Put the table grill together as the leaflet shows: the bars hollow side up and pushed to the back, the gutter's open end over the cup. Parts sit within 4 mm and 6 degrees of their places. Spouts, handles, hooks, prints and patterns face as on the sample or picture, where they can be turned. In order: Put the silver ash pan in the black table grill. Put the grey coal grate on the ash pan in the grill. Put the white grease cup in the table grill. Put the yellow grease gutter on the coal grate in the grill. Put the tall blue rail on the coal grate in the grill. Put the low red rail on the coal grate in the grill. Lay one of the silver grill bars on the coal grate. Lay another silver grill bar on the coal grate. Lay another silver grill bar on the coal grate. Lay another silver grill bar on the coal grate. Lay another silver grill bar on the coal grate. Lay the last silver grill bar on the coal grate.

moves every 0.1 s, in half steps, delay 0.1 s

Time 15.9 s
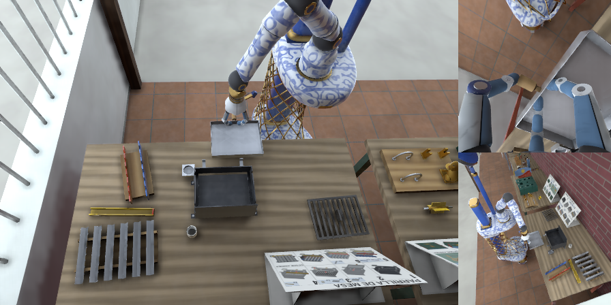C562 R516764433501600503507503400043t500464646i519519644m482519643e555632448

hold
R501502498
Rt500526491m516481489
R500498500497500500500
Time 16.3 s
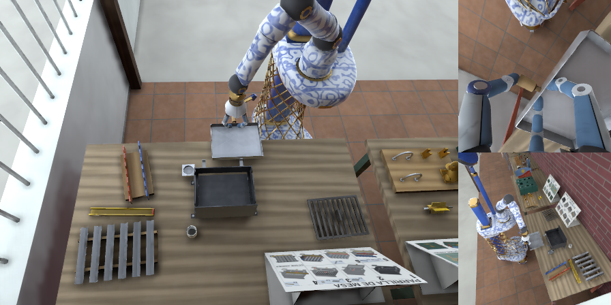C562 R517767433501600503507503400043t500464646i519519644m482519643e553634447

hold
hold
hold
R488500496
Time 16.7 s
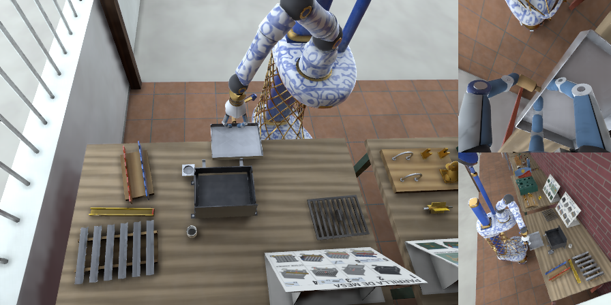C562 R517767433501600502507502400043t500464646i519518644m481519643e553634447

R474500495
R457500490500500500500e488520486
R444502484502502501500e486528479
R447502474e484530482
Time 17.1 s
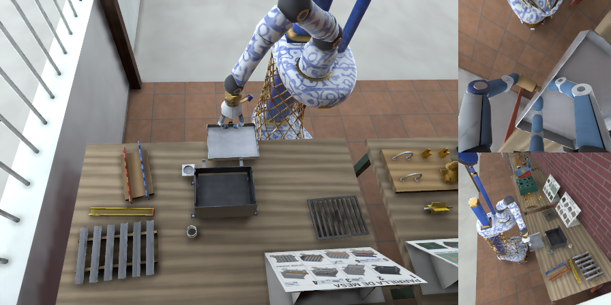C562 R511767432501600503507503400043t500463646i519518644m481519643e551636446

R456502466500500503500e488528483
R476500459e496522482
R493500457e502514481
R500498467i484483490m516483490e503508487
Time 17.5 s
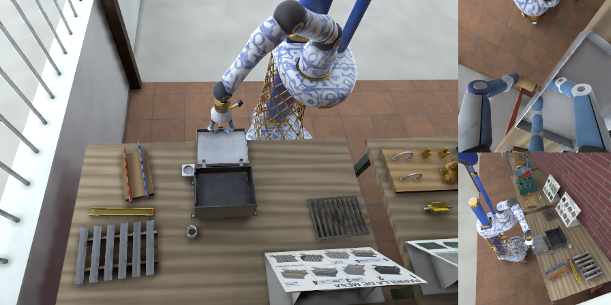C562 R502768425500600505506505400043t500463646i519518644m481519643e549642441

R502498478e501504493
Re498502499
hold
R501498498
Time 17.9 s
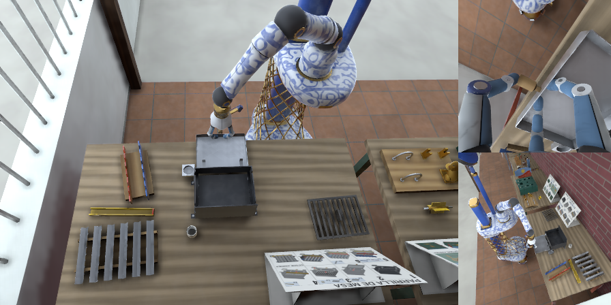C562 R502768420500600505506505400043t500464646i519518644m482519644e550644438

hold
hold
hold
R501498493
R501496486
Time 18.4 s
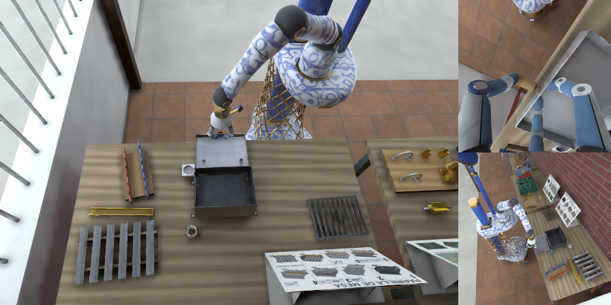C562 R502768420499600505506505400043t500464646i519518644m482519644e550644438

R502496481
R502498478
R502498468
R503498454i486485491
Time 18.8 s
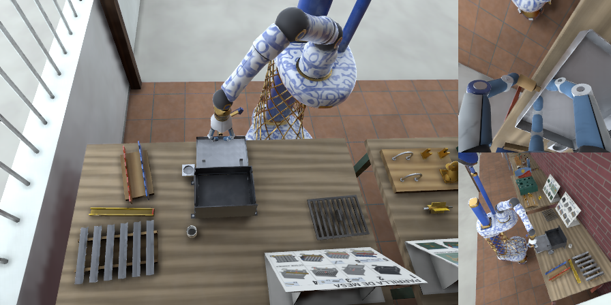C562 R502768416499600505506505400042t500462646i518517643m483517643e551645437

R505498435
R507498419t500536489i495493496m505493496
R507496407t500542488i499498500m501498500
R508498395499498502500
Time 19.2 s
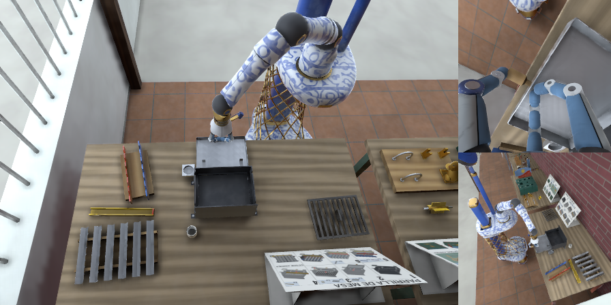C562 R502768411500600506505506400034t500440648i507503636m494503636e552648433

R509498391
R499502507500500500500t500574494 B500500500
Rt500585502
Rt500527491i492496497m508496497
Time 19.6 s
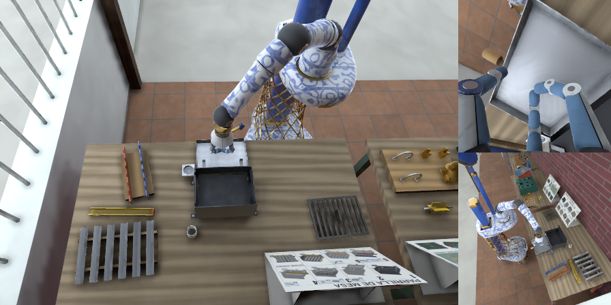C562 R503769401500600506505506400015t500469645i507503637m493503637e553651430

Rt500510499i490495496m509495496
Rt500505500
Rt500482508i517511509m482511509
Ri518511508
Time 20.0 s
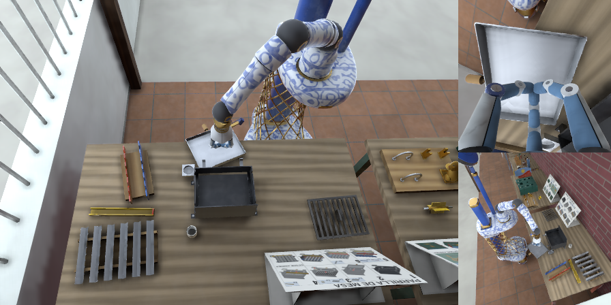C562 R502769405500600506505506400000t500491639i506502638m494502638e552650431

hold
hold
hold
hold
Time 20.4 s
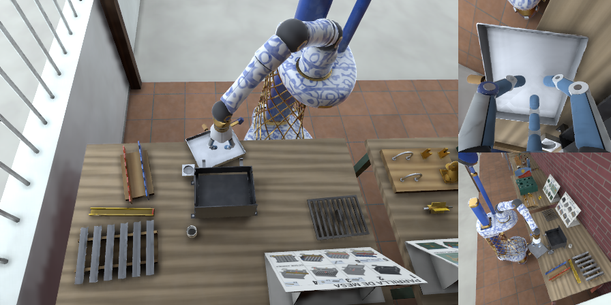C562 R502769406500600507505506400036t500473646i523513646m477513647e552650431

R493498509500496500500t500498500i502502500m498502500
R483496522500488500500t500492500i507504500m493504500
R469496539500478500500t500487500i511507500m489507500
R459494556500470500500t500484500i514508500m486508500
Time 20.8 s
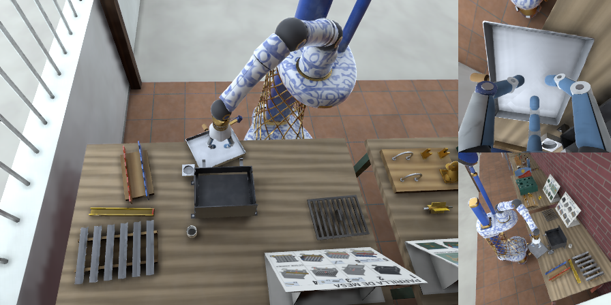C562 R500768408500600507509507401043t500470647i526515646m474515647e551649433

R452494564500466500500t500488500m489506500
R452496564499466502500
R460500555499470502500i503502500m497502500
R468504544500476500500
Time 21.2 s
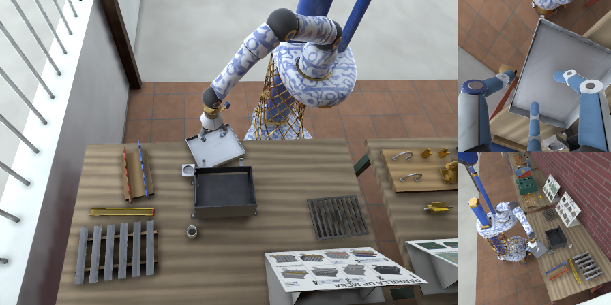C562 R491768421498600506532506406074t500454647i539522646m461522647e544648442

R479508527502486501500
R489510514502494501500
hold
R499502502
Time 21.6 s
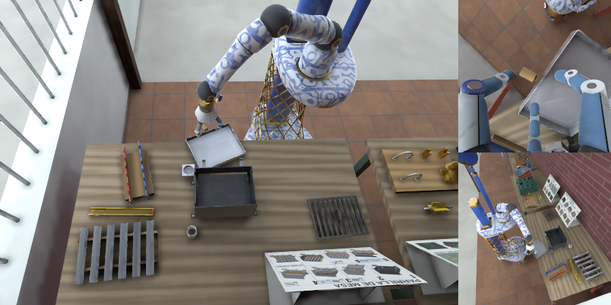C562 R486769428497600506544507410076t500454647i540523646m460523647e540649446

hold
hold
hold
R500508500
R502518501
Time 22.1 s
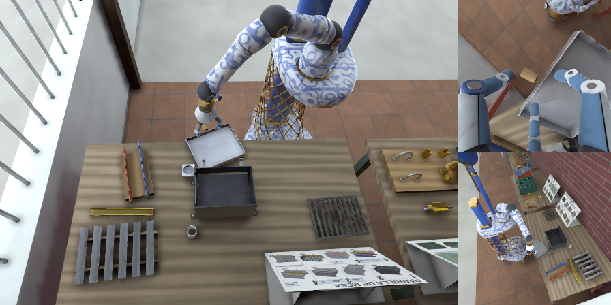C562 R486770428497600506544507410076t500454647i540523646m460523647e540649446

R502528501
R502530501
R502524501
R502516501
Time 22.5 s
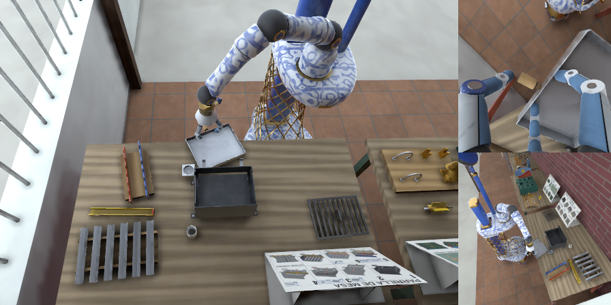C562 R486775428497600506544507410076t500454647i540523646m460523647e538653445

hold
hold
R500506500
Rm499501501
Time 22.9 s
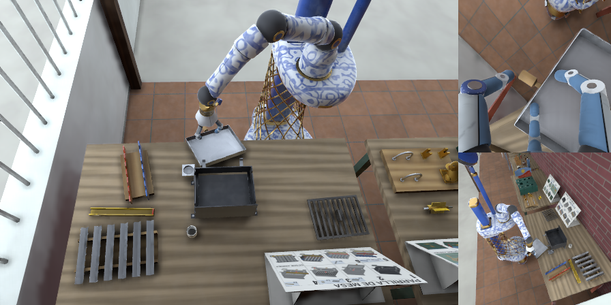C562 R486776428496600506544507410076t500454647i540523646m461522646e538654445

hold
hold
Rm498502501
Rt500505500i496498500m504498501
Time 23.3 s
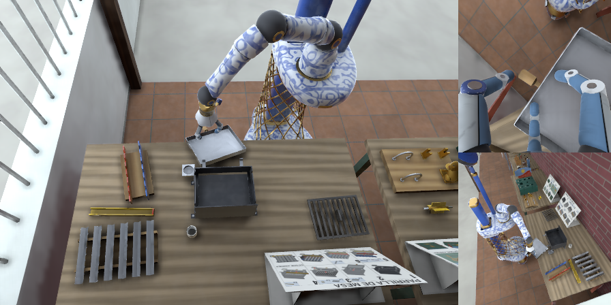C562 R486777428496600506544507410075t500454647i540523646m461522646e538654445

Rt500511500i491495500m509495500
Rt500512500i490494500m510495500
Rt500512500i490494500m511495500
Rt500505500i496498500m503500501
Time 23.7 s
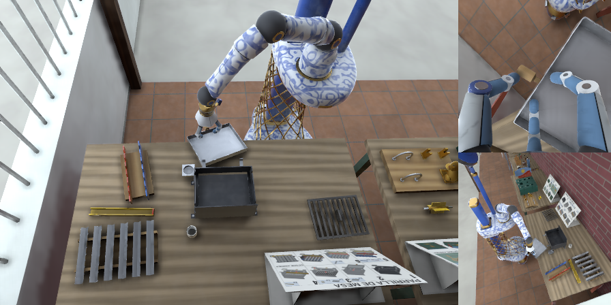C562 R486777428497600506544507410054t500465647i532518647m470516646e538654445

Rt500507498i492495498m508497498
Rt500515495i482490493m518491493
Rt500522491i473484487m527485487
Rt500520492i476486487m523487488
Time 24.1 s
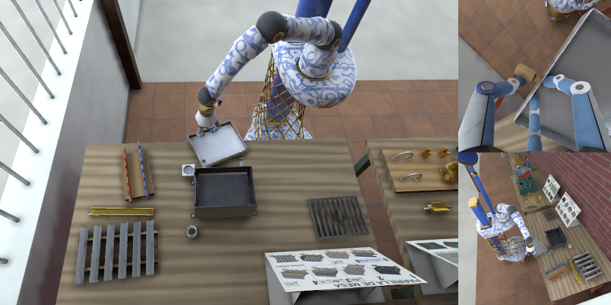C562 R486777428497600506544507410024t500479643i517510643m484509642e538654445

Rt500490505i511506507m488507507
Rt500483508i517510510
Rt500483507
Rt500494501m491505503
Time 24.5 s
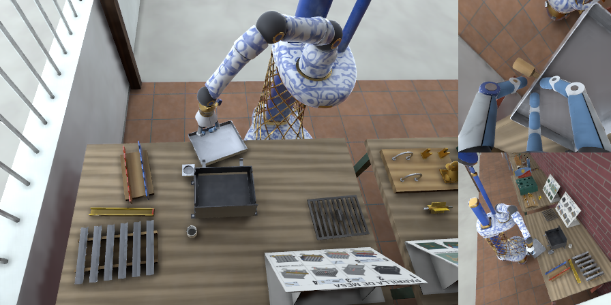C562 R486777428497600506544507410030t500475647i519511646m481511646e538654445

Rt500500499i502502500m495503501
Rt500502499m496503501
Rm496502501
hold
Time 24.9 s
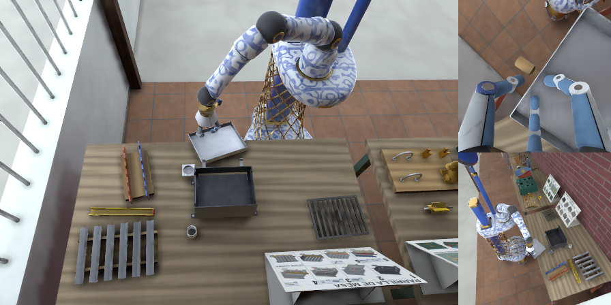C562 R486777428497600506544507410038t500472647i523514647m476514647e538654445

R500496500
R500484500m498501500
R507476498500502500500m499501500
R527474485500510500500m501500500
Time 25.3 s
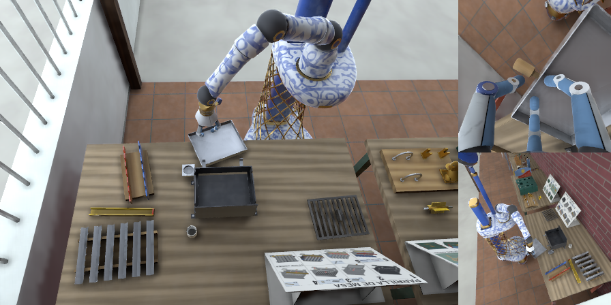C562 R486775428497600506544507410040t500473647i523514647m474515647e538653445

R548480471498518499500m502499500
R565490459496524499500
R574498457494528498500
R577500456494528498500
